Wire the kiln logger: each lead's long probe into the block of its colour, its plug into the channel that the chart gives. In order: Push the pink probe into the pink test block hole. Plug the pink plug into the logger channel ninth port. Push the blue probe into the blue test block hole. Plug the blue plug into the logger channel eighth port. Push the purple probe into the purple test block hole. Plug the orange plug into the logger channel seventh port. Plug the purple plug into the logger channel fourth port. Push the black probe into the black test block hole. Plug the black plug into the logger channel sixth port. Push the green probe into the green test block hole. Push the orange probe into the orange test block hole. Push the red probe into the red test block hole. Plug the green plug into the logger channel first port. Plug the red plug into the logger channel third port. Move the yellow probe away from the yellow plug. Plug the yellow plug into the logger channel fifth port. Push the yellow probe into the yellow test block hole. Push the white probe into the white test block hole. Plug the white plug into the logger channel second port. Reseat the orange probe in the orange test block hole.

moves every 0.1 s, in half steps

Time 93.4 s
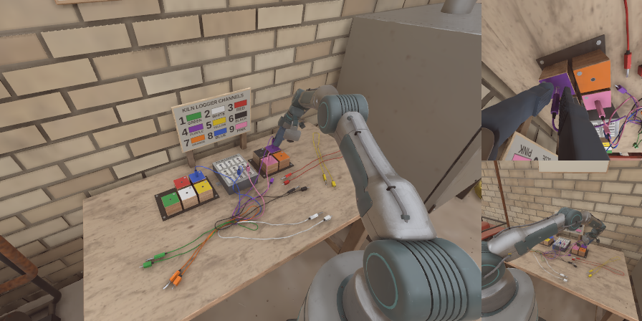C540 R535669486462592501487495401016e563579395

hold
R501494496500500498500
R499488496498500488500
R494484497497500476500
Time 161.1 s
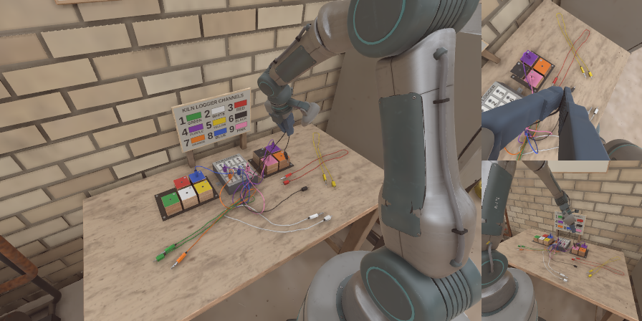C540 R541620435532589532570500428001e550511339

R575532447503520494500
R569538449503520494500
R563546451504518493500
R556552455505518494500
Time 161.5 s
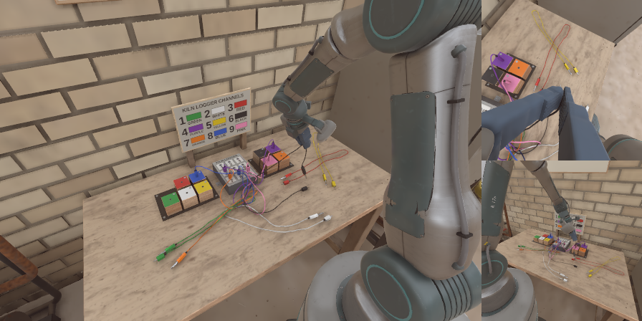C540 R555628425539587529560500420001e553509338

R550556457504518495500
R538558460502516494500
R526560464502512494500
R510558469504508493500
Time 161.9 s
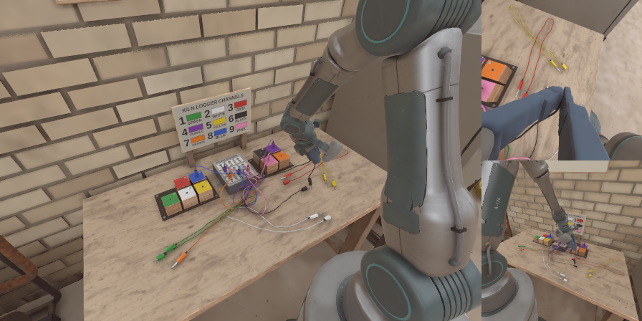C540 R564641418546585527550500414001e552512343

R500556469504506493500
R485552470504504493500
R476548473503502495500
R469546474503500495500
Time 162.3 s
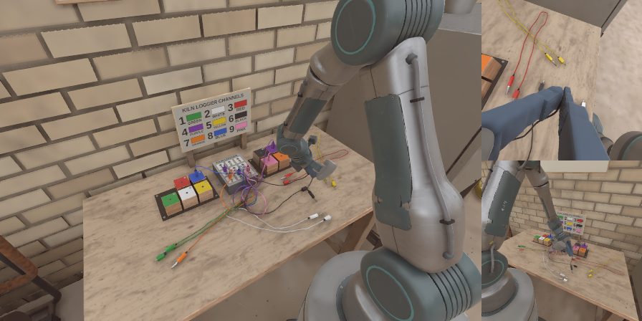C540 R562651413550582527548500412001e546517349

R463544475503498495500
R459542475504498493500
R457540474504498493500
R457538474504500493500
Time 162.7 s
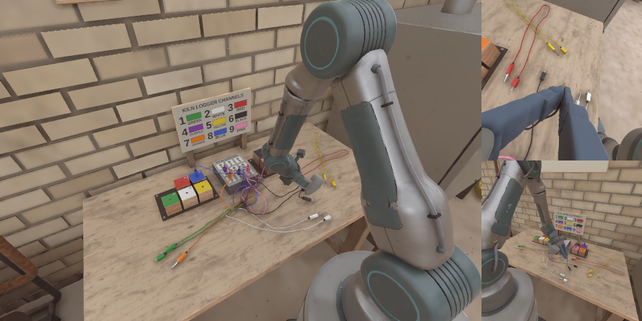C540 R553661407554579530548500413001e536523354

R457536474503500495500
R456536473503500495500
R456536473504500493500
R456534473504500493500
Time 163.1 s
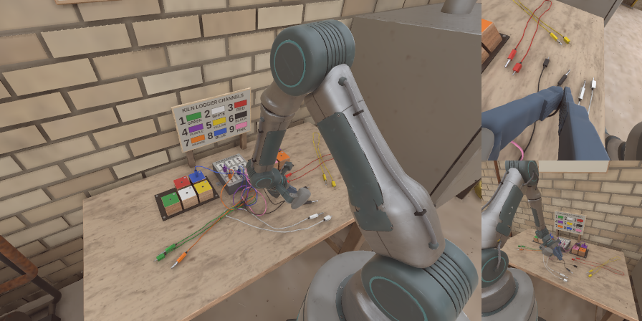C540 R544669402558575532548500412001e524531356

R456532473504500493500
R458528474504500493500
R461526475503500495500
R470522480502500497500
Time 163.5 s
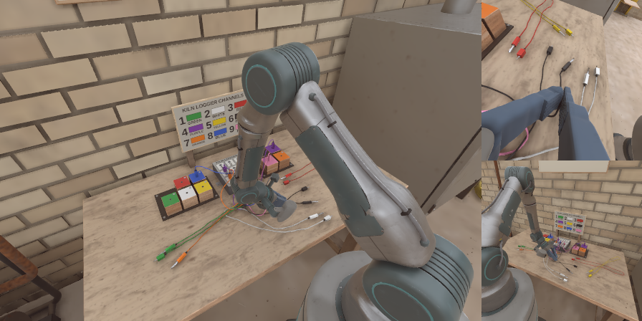C540 R535676397562571534548500412001e513539355

R476516486502500497500
R485510489
R492504493500500500540
R498500496500500500540
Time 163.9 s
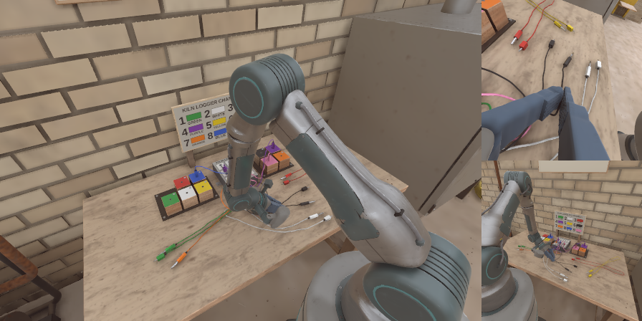C540 R531679395563569535548500412001e508542354

R500500500500500500538
hold
R503498499
hold
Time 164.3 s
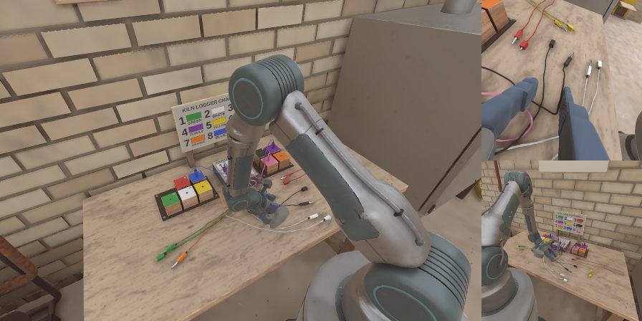C540 R531679395563569535548500412042e508542354

hold
hold
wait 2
R503494499
R504488500
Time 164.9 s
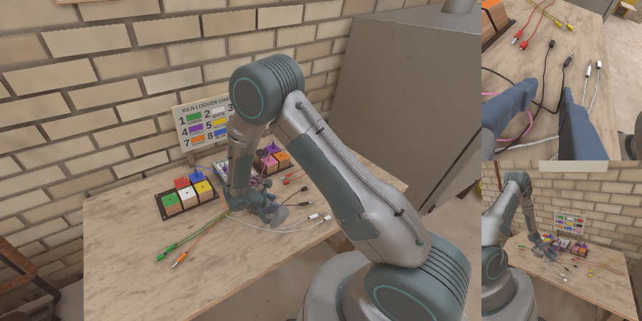C540 R531678395563569535548500412042e508542354

R511478504503502499500
R521470508505504496500
R543466517505508487500
R565468526506512476500
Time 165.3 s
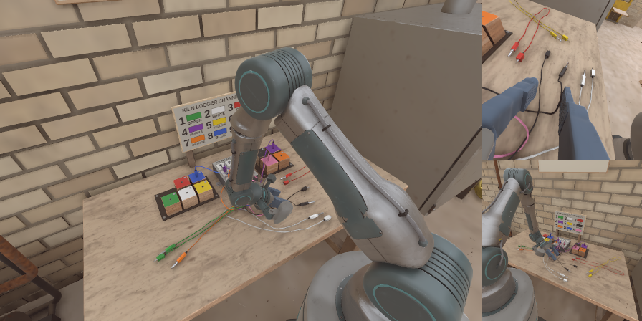C540 R537673397569564534545499411042e511540354

R585478536506518467500
R593490539504522463500
R588506535502524464500
R576518529501520468500
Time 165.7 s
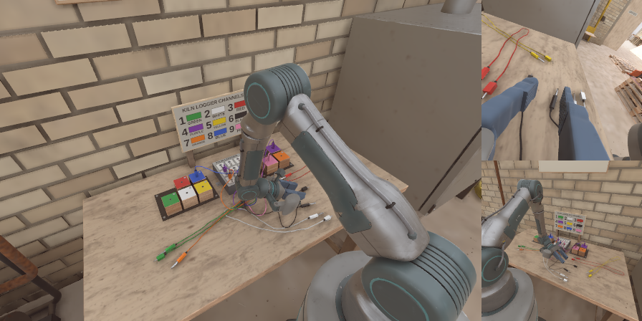C540 R553672404585548524531493405042e514550366

R553524519501514476500
R530524509499506486500
R513518503499502493500
R504510499
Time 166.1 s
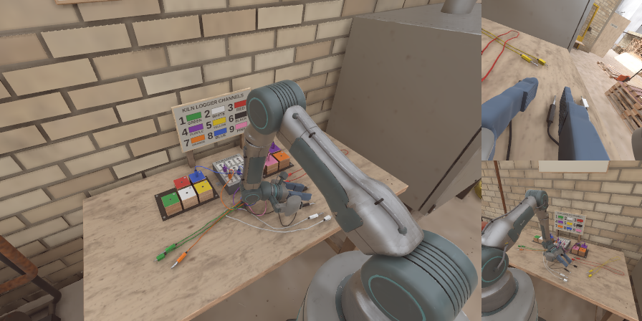C540 R560677407591537518523489403042e515561374

hold
hold
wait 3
R501504495501500502479
R502512492501498502500
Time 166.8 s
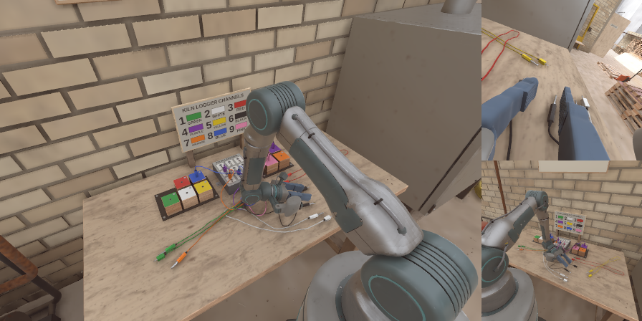C540 R560678407591537518524489403042e515562374

R502524489
R502534489500498500500
R502534492
R502528496
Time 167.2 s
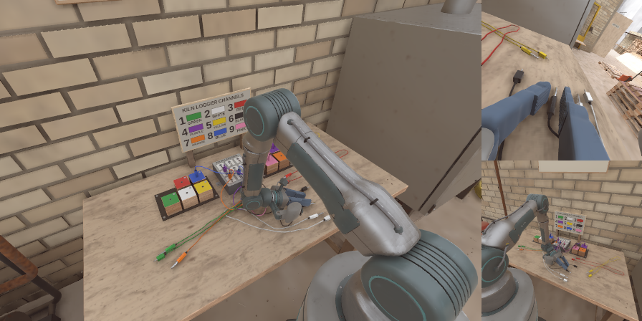C540 R561684405591537519525489404021e513567375

R502518499
R501512497500500500495
R499508498
R499506498
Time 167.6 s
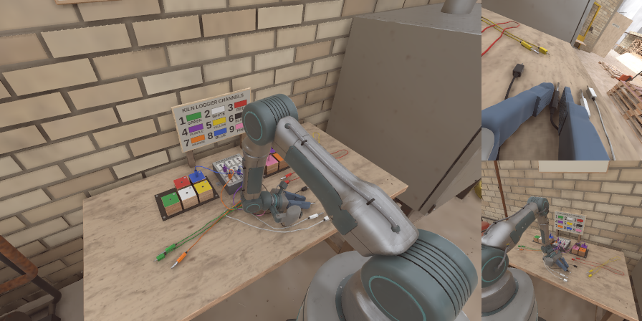C540 R561687405591537519525489404016e513571376

hold
hold
R502502499498498501485
hold
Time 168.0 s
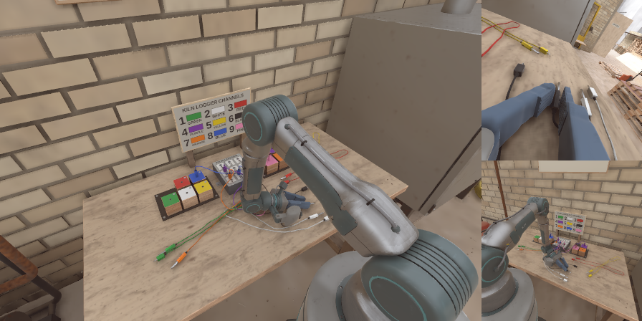C540 R561688406591537520525490404013e513571376

hold
hold
hold
hold
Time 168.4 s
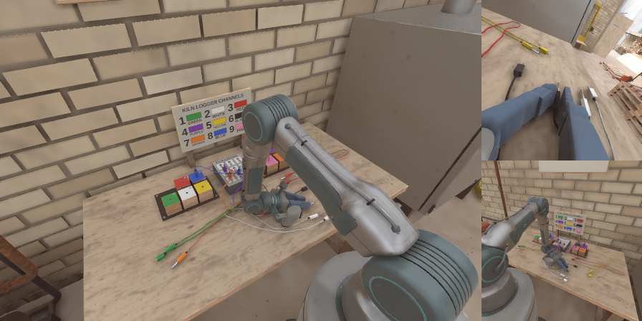C540 R561687406591537520526489404011e513570376

hold
R499498498
R500494500
R497482506501502502500
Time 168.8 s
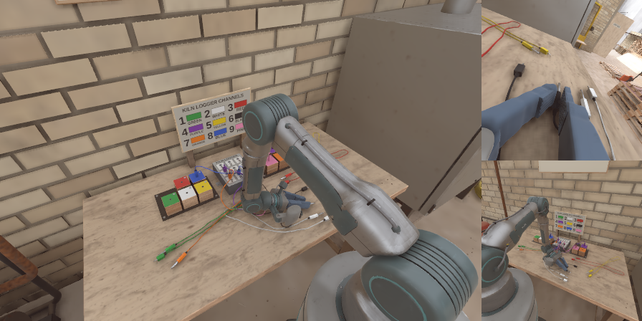C540 R561687406591537520526489404010e513570376

R496468512500508504500
R491456520499516510500
R486450525499526516500
R480442537498532521500
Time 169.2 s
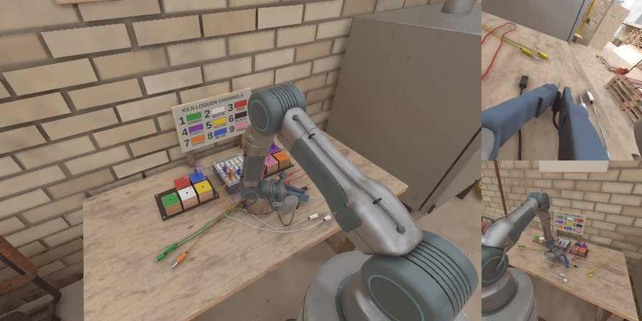C540 R559679410590543510516490402010e517562375

R475438547496536527500
R470434554495536536500
R467434560491534544500
R463436564490530549500
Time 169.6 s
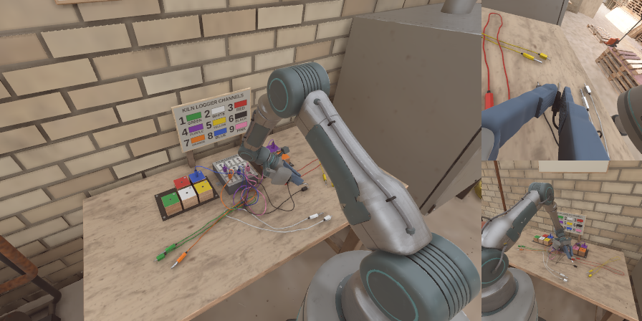C540 R552667421576563486494486401010e529551376

R461440567491526551500
R459444567494520554500
R458448569496514558500
R458450572498508558500
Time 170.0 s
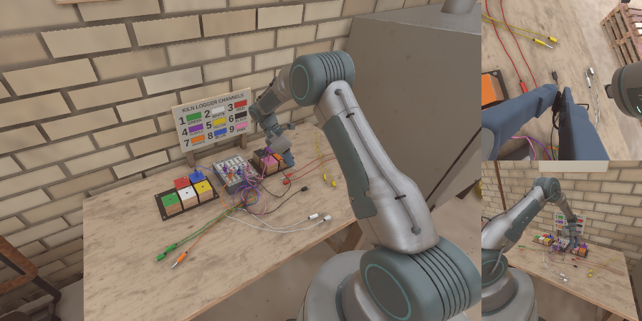C540 R544655435544586473486476404010e540546377

R457452575499502560500
R455458575502498560500
R453464575506494559500
R450472579510490557500
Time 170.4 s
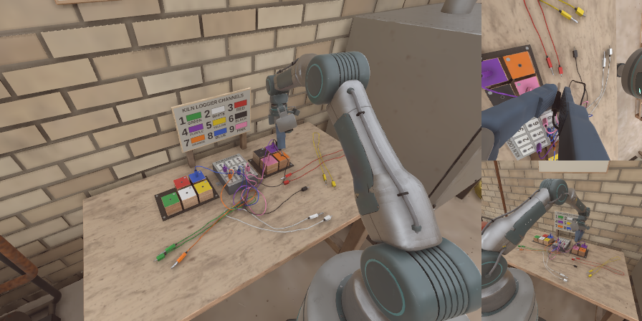C540 R535646452506596473498474404010e549549381

R450480580512488557500
R453492576515486552500
R458504570519484546500
R461520561518486535500
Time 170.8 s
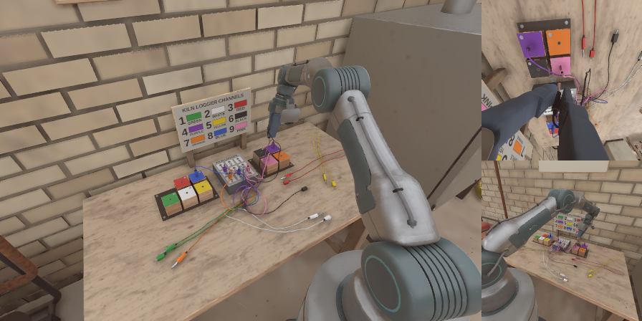C540 R525644468473595482516486402010e555559388

R466532555514492523500
R474536540
R483530523503500503500
R490520508
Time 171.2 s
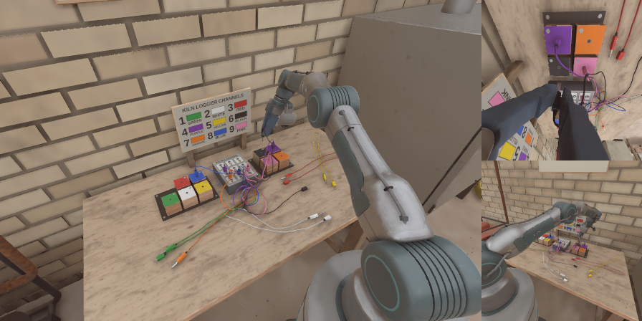C540 R520650478464592487521494402010e555573393

R496510499
hold
hold
hold
hold
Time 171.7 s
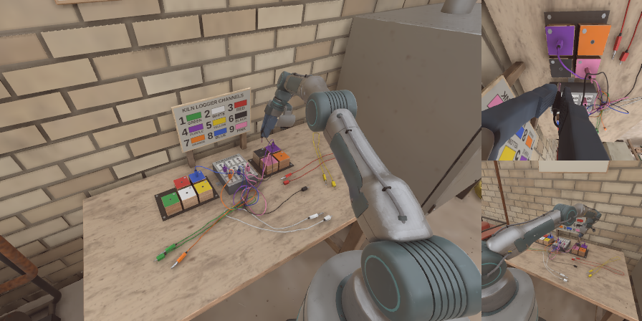C540 R520651478464592487521494402010e555575393

R499498496
hold
hold
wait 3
R499496494
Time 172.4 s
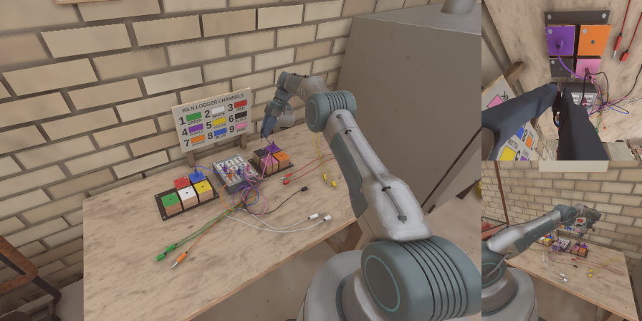C540 R520651479464592487521494402010e555575394

R498496491
hold
hold
hold
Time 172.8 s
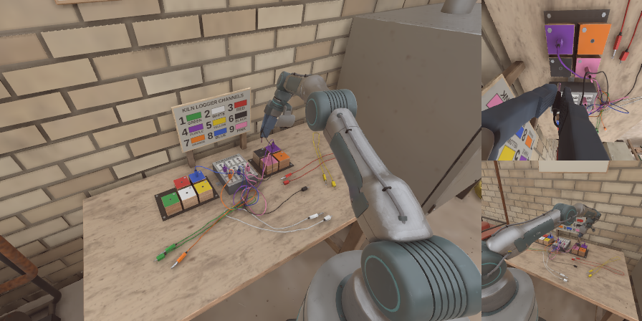C540 R519651478464592487521494402010e555574393

R501504494
R501510494
R501520496502500500500
R501528496
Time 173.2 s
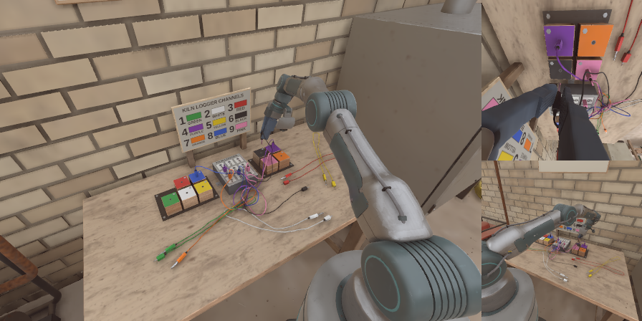C540 R519655478464592487521495402010e555575393

R501532496502500500500
R501528496
R501518496502500500500
R501508496
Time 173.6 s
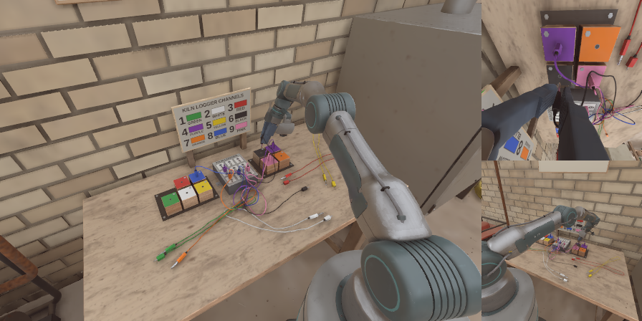C540 R520660478464592488521495402010e555577394

R501500496502500500500
R499498496
hold
hold
hold
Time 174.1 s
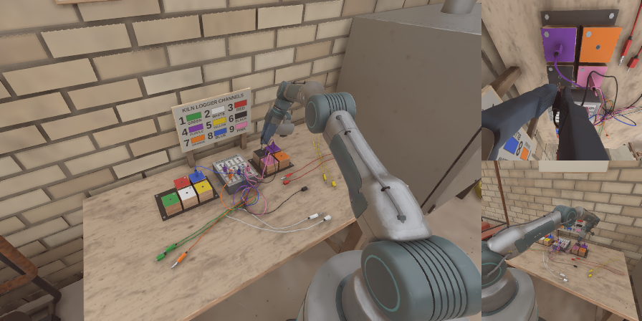C540 R520661478464592488521496402010e555577394

R498500498500500502500
R496506499499500504500
R498514498
R499518496502500502500
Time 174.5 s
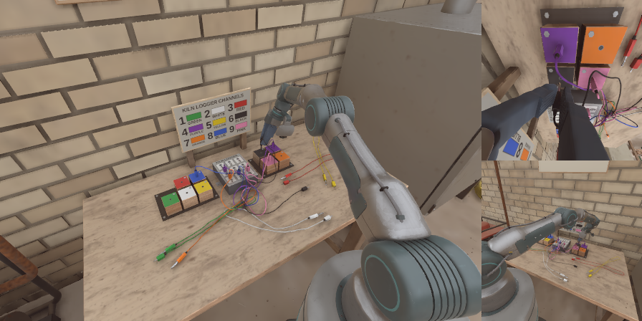C540 R519663479462592487521495402010e555579395

R499516496
R499514496
R501516496
R501516496
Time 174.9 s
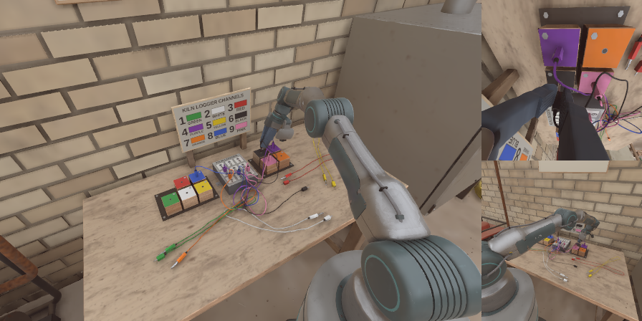C540 R519667479461592488521496402010e555581395

hold
R499502496
hold
hold
R499502496
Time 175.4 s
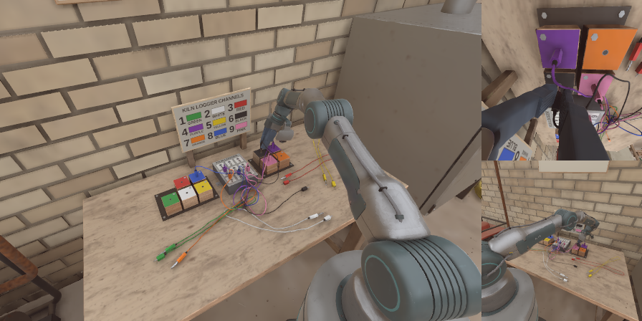C540 R519668479462592488521496402010e555582395

R499508496500500500510
R499508496500500500507
hold
hold
